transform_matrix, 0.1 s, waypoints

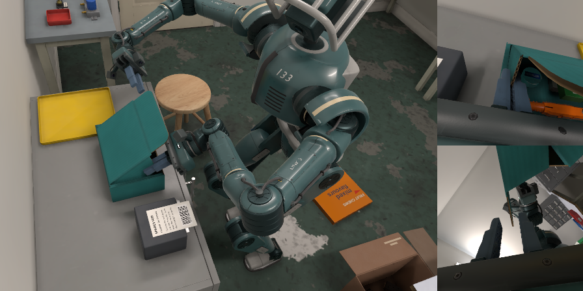R 471 -153 180, -4 100 -5, -56 -6 -83, 26. L 495 101 103, 89 3 -45, 2 -100 -1, 2. Base. Camera 590 692 906, -29 -59 -76, -94 33 11
right matrix: 0.831 -0.555 -0.039 0.471 0.005 -0.062 0.998 -0.153 -0.556 -0.829 -0.049 0.180; gripper: 0.026
left matrix: 0.454 0.023 0.890 0.495 0.002 -1.000 0.025 0.101 0.891 -0.010 -0.454 0.103; gripper: 0.002
base: 0.000 0.000 0.000

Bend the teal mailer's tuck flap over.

right matrix: 0.812 -0.582 -0.052 0.472 0.038 -0.036 0.999 -0.146 -0.583 -0.813 -0.007 0.182
left matrix: 0.467 0.028 0.884 0.496 0.013 -1.000 0.024 0.101 0.884 0.000 -0.467 0.103; gripper: 0.004
